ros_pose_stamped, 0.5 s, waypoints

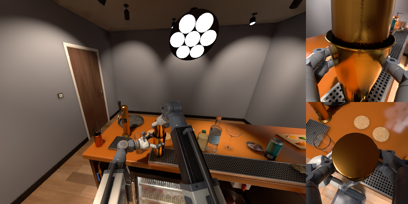R 626 62 244, 55 28 -79, 46 -89 0, 59, tips 0 -40 145, 12 35 146, -12 37 146. L 629 70 135, 60 -79 -13, -80 -60 0, 78, tips 0 51 145, 12 -45 146, -12 -44 146. Camera 53 15 623, 93 15 -34, 16 -99 0
right_pose: {position: {x: 0.6260, y: 0.0619, z: 0.2441}, orientation: {x: -0.918, y: -0.223, z: -0.318, w: 0.076}}
right_gripper: {position: 0.0589}
right_thumb: {thumb_x: 0.0000, thumb_y: -0.0399, thumb_z: 0.1451}
right_index: {index_x: 0.0115, index_y: 0.0353, index_z: 0.1464}
right_middle: {middle_x: -0.0115, middle_y: 0.0368, middle_z: 0.1464}
left_pose: {position: {x: 0.6287, y: 0.0698, z: 0.1354}, orientation: {x: 0.673, y: -0.338, z: 0.589, w: 0.292}}
left_gripper: {position: 0.0785}
left_thumb: {thumb_x: 0.0000, thumb_y: 0.0509, thumb_z: 0.1452}
left_index: {index_x: 0.0115, index_y: -0.0454, index_z: 0.1464}
left_middle: {middle_x: -0.0115, middle_y: -0.0439, middle_z: 0.1464}

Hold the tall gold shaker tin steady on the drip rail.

right_pose: {position: {x: 0.6268, y: 0.0616, z: 0.2428}, orientation: {x: -0.913, y: -0.239, z: -0.319, w: 0.082}}
right_gripper: {position: 0.0442}
right_thumb: {thumb_x: 0.0000, thumb_y: -0.0126, thumb_z: 0.1384}
right_index: {index_x: 0.0115, index_y: 0.0133, index_z: 0.1414}
right_middle: {middle_x: -0.0115, middle_y: 0.0161, middle_z: 0.1424}
left_pose: {position: {x: 0.6279, y: 0.0706, z: 0.1362}, orientation: {x: 0.673, y: -0.338, z: 0.589, w: 0.292}}
left_gripper: {position: 0.0640}
left_thumb: {thumb_x: 0.0000, thumb_y: 0.0202, thumb_z: 0.1413}
left_index: {index_x: 0.0115, index_y: -0.0207, index_z: 0.1434}
left_middle: {middle_x: -0.0115, middle_y: -0.0202, middle_z: 0.1434}
